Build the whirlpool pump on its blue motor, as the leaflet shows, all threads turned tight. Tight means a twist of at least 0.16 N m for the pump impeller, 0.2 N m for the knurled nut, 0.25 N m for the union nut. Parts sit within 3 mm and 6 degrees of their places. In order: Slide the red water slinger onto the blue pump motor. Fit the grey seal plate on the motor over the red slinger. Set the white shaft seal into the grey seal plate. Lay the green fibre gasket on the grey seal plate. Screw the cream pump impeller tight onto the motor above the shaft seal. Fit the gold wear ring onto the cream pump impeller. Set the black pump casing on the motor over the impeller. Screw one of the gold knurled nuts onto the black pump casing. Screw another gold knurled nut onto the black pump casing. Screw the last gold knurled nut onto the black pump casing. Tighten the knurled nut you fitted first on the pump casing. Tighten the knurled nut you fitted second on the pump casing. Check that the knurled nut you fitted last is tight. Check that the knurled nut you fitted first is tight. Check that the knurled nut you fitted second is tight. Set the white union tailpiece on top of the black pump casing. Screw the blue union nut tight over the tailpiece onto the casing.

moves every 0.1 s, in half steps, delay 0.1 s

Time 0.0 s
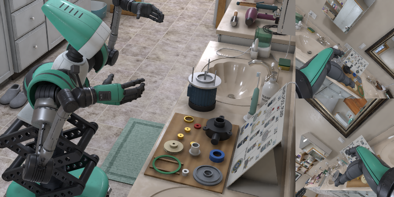C531 R491667567543505590590493457096t515488623i521606624m504606625r487607622l472604602e415746539 L512668726526518405403500474096t515512623i521394624m504394625r487393622l472396602e457744774

hold
B502497497
B508491490
B517481480
R504504491 B525472470
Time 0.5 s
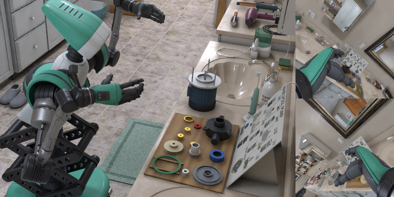C531 R490666563545505589589492456096t515488623i521606624m504606625r487607622l472604602e415746538 L514668723524518405403501476096t515512623i521394624m504394625r487393622l472396602e460744772

B531464462
L501498492 B535459456
B537455452
B537455451
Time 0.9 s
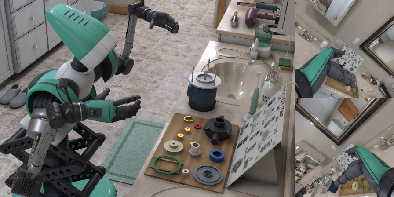C531 R489667535554505584584493446096t515488623i521606624m504606625r487607622l472604602e410746521 L529668692513518403401500487096t515512623i521394624m504394625r487393622l472396602e479744749

B536456453
B534460457
B529466464
B522475473
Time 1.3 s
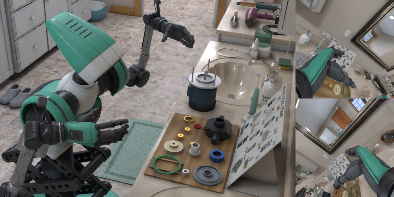C531 R481667502565504576576493435096t515488623i521606624m504606625r487607622l472604602e400746497 L543668651500518402400500501096t515512623i521394624m504394625r487393622l472396602e503744712

B514485483
hold
hold
hold
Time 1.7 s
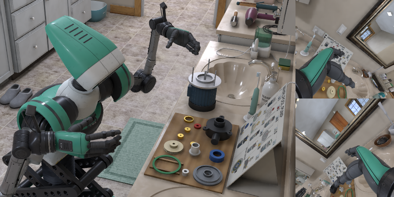C531 R478667495567505574574493433096t515488623i521606624m504606625r487607622l472604602e397746492 L545668642497518402400500504096t515512623i521394624m504394625r487393622l472396602e507744704

hold
hold
hold
hold
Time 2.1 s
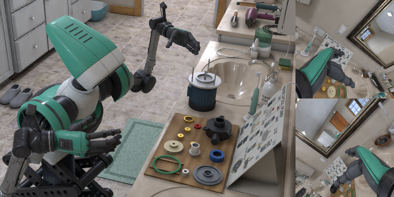C531 R478667496568505574574493433096t515488623i521606624m504606625r487607622l472604602e397746492 L545668642497518402400500503096t515512623i521394624m504394625r487393622l472396602e507744704

hold
R497494501 L497494501
R497484501e499486502 L497484501e502488496
R495470502e498472505 L495470502e500474496
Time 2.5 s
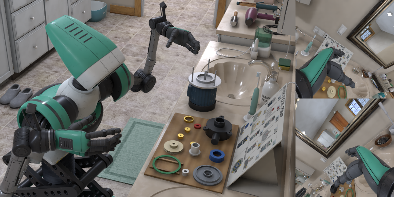C531 R478666496568505574574493433096t515488623i521606624m504606625r487607622l472604602e397746492 L544668643497518402400500503096t515512623i521394624m504394625r487393622l472396602e507743704

R494456504499500497500e495458511 L494456504499500497500e494462493
R494450504e493450510 L494452504e493454497
R497442501e491440505 L497444501e493444501
R500446500e491442505 L500446500e493446501
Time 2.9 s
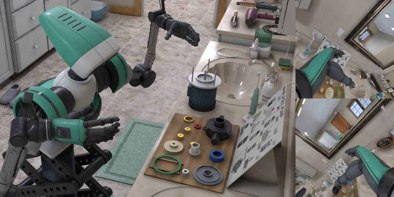C531 R477656497567504574574492433096t515488623i521606624m504606625r487607622l472604602e397738494 L543658644497518402400502504096t515512623i521394624m504394625r487393622l472396602e507736704

R500452500e492448509 L500452500e491450500
R500454500e492450509 L500454500e489454500
R500458500e492452509 L500458500e489456500
R500458500e490450509 L500456500e489456500
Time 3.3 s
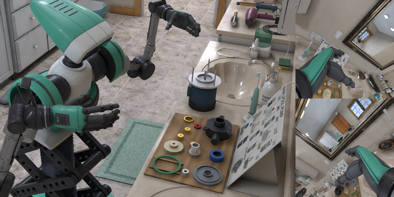C531 R477646497567504574574492433096t515488623i521606624m504606625r487607622l472604602e395727495 L543648644497518402400501504096t515512623i521394624m504394625r487393622l472396602e505725704

R500458500e490450509 L500456500e489456500
R502454501e490448507 L500454500e491454500
R502458501e492452508 L500458500e490458498
R503458499e492450508 L501456498e491456500
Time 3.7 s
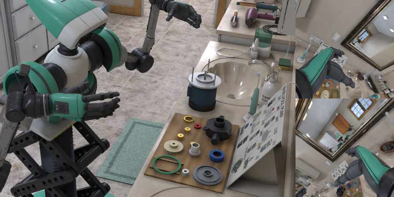C531 R477636497567504574574492433096t515488623i521606624m504606625r487607622l472604602e393714497 L543638644497518402400501504096t515512623i521394624m504394625r487393622l472396602e503713704

R501456498e490450507 L501456498e491454500
R501458498e490452507 L501460498e491456500
R500460500e491452505 L503460499e492458499
R502462501e493454506 L503460499e494458499
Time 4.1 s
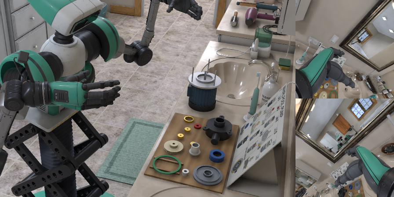C531 R477628496568504574574492433096t515488623i521606624m504606625r487607622l472604602e391706498 L544630643497518402400501504096t515512623i521394624m504394625r487393622l472396602e501706704

R503462499499500502500e491452505 L503460499e494458499
R503462499e491452505 L503462499e495458498
R501464498e490456507 L503464499e493462495
R503474499e492466509 L501474498e492470492
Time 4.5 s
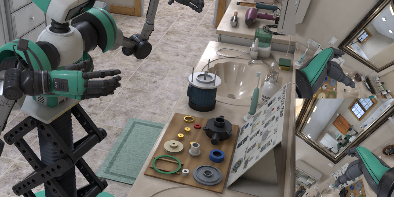C531 R478621496567505574574492433096t515488623i521606624m504606625r487607622l472604602e390697499 L544622643497518402400501503096t515512623i521394624m504394625r487393622l472396602e500698704

R503488497502500501500e492480508 L501486498501500503500e494484493
hold
L503500499
hold
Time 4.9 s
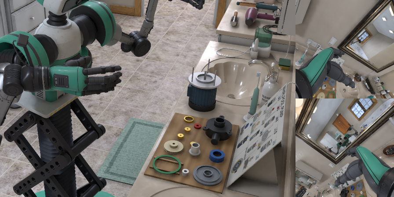C531 R478619496567504574574493433096t515488623i521606624m504606625r487607622l472604602e388692501 L544620643497518402400500503096t515512623i521394624m504394625r487393622l472396602e499694702

hold
hold
hold
Li501500500r500508501l500501501
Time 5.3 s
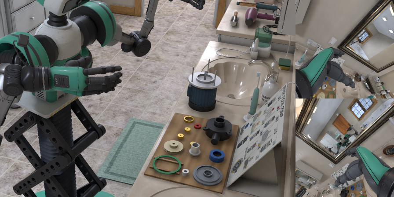C531 R478618496567504574574493433096t515488623i521606624m504606625r487607622l472604602e388692500 L545620643497518402400500503096t515512623i521394624m504394625r487393622l472396602e499694703

Li502500500m501500500r500538496l502520507
Lm502500500r502563471l505552498
Li502500500r502554450l507562471
Lr502527451l505541452
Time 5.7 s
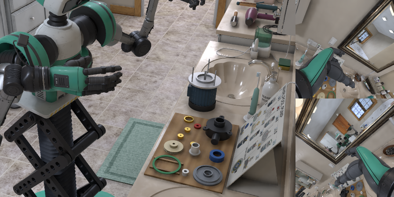C531 R478618496567504574574493433096t515488623i521606624m504606625r487607622l472604602e388692500 L545620643497518402400500503096t515512623i523395624m506394625r489455594l477448600e499694703

Lr501505473l502514462
Ll500500482
Lr500499497
R492498492500504500500 Lt500495501i500508501m500506500
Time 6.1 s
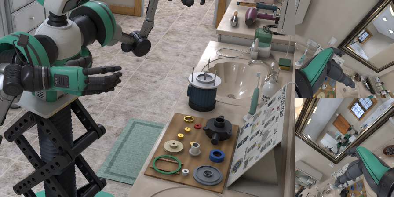C531 R478618496567504574574493433096t515488623i521606624m504606625r487607622l472604602e388692500 L545620643497518402400500503096t515512623i524395624m506394625r490460567l478462561e499694703

R480500480500508500500 Lt500489501i500514501m500511500
R471500472500512500500 Lt500489501i500514500m500512500
R467498470500512500500 Lt500488500i500511500m500512500
R475498478500508500500 Lt500488500i500512500m500512500
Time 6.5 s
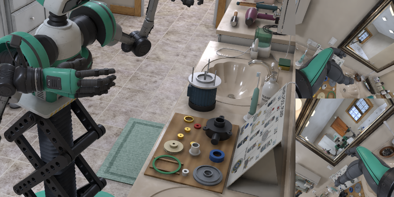C531 R474618492572504570570493429096t515488623i521606624m504606625r487607622l472604602e387693501 L545620643497518402400500503079t515501624i524410625m506405625r490460566l478461560e499694703

Lt500487500i500513500m500512500
Lt500487500i500510500m501512500
Lt500490500m501505500
Lt500497500i500502500m500505500
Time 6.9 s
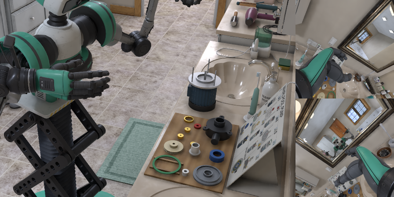C531 R472618490573504568568493427096t515488623i521606624m504606625r487607622l472604602e386694502 L545620643497518402400500503049t515486624i524423625m506420625r490460566l478461560e499694703

Lt500498500m500504500
Lt500497500i500503500l501499499
L501500498t500499500i500501500
L501502492502502501500t500494499i500503499m500503499
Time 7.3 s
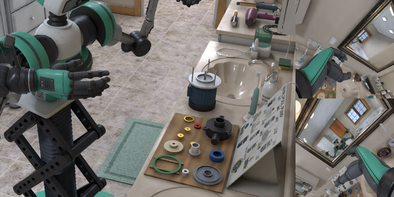C531 R472618490573504568568493427096t515488623i521606624m504606625r487607622l472604602e386694502 L545620643497518402400500503042t515482624i524426625m507425625r490460566l479461560e499694703

L503506484504502502500t499500500i500499500m499500500e508496497
L504508476507504503500t500501500m500499500e514492493
L504510467509504504500e517488492
L505514459514506504500e518484493
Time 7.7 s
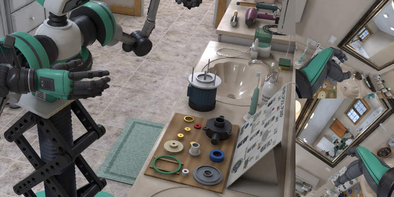C531 R472618490573504568568493427096t515488623i521606624m504606625r487607622l472604602e386693502 L545622638494522403400498506041t515481624i524425625m506425625r490459566l479460559e501692702

L506520450517506505500e521482492
L509522445519506506500e526478492
L508526442521504507500e526474492
L507534440523504508500e526474490
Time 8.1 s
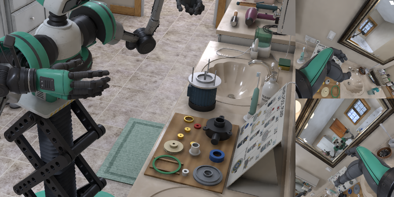C531 R472618490573504568568493427096t515488623i521606624m504606625r487607622l472604602e386694502 L547626629489533406401493509042t515482624i524425625m506425625r490459566l479460559e505689700

L507538440527502508500e526468490
L507544440530502507500e526466490
L507548444533500506500e524462491
L507554449535498505500e523462493
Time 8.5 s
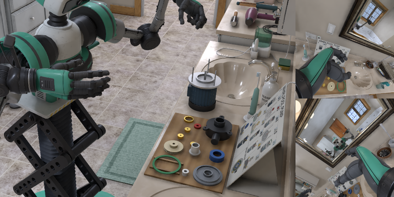C531 R472618490573504568568493427096t515488623i521606624m504606625r487607622l472604602e386694502 L548637615485552416401485509042t515482624i524425625m506424625r490459566l479460559e511681698

L510558456537494505500
L513564466538492503500
L516566479540490504500e514460498
L518566488540488502500e512456503
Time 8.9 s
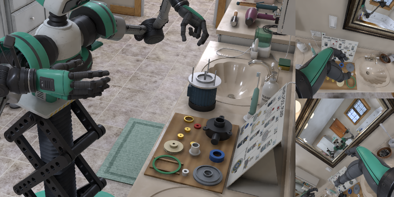C531 R472618490573504568568493427096t515488623i521606624m504606625r487607622l472604602e386694502 L551650608486572433402481499042t515482624i524425625m506424625r490459566l479460559e515674697

L520566500539484502500e509456504
L522568510539482500500e507462503
L526564520538482499500e504464502
L527560529538482499500e502466505
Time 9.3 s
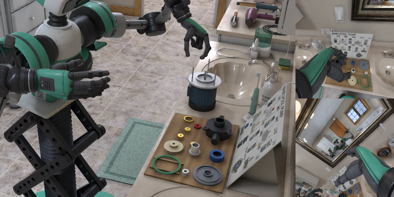C531 R472618490573504568568493427096t515488623i521606624m504606625r487607622l472604602e386694502 L555663610492587451403482485042t515482624i524425625m506424625r490459566l479460559e517667697

L526558540536480498500e499468506
L524552545534480497500e499472508
L524546550531480498500e496474509
L521544551529480499500e496478509
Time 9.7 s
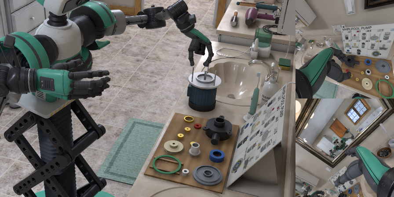C531 R472618490573504568568493427096t515488623i521606624m504606625r487607622l472604602e386694502 L561675619498596473406489468042t515482624i524425625m506424625r490459566l479460559e517661699

L521536551527480499500e496480509
L518534549523482497500e496482505
L515526546521484498500e494484508
L510522542518486499500e494486508
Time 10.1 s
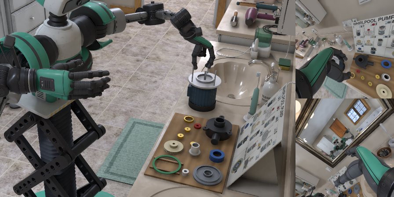C531 R472618490573504568568493427096t515488623i521606624m504606625r487607622l472604602e386694502 L565682629501599490411496454042t515482624i524425625m506424625r490459566l479460559e516657701

L508520536516488498500e498494505
L507514529512492499500e495492507
L506510522509494500500
L503502512
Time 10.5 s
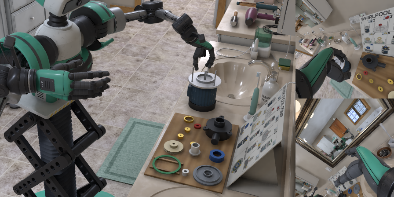C531 R472618490573504568568493427096t515488623i521606624m504606625r487607622l472604602e386694502 L567686637502600500415502447042t515482624i524425625m506424625r490459566l479460559e515655702

L499506506
hold
hold
hold
hold
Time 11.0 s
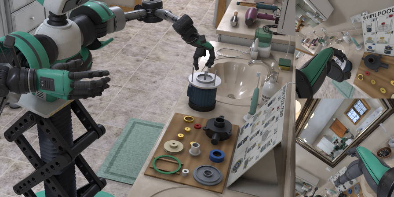C531 R472618490573504568568493427096t515488623i521606624m504606625r487607622l472604602e386693502 L567687638502600501415502447042t515482624i524425625m506424625r490459566l479460559e514654703

hold
L499498497
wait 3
L499518502500494500500
L499540502500490500500
